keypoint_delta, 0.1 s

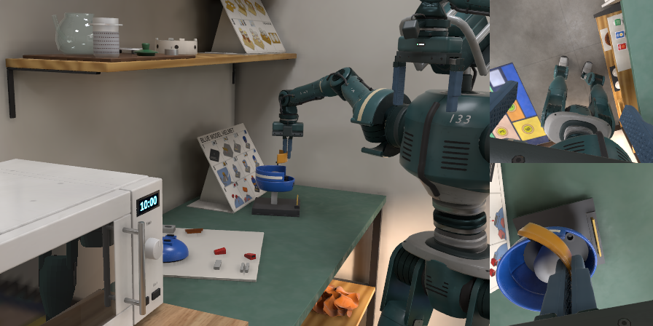R 164 417 2088, 0 100 0, 99 0 -13, 3. L 341 111 1099, 0 100 0, -60 0 80, 110. Base. Camera 619, 0 21 98, 100 -2 0

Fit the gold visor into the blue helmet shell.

R516506479504500499495500500 L500500500
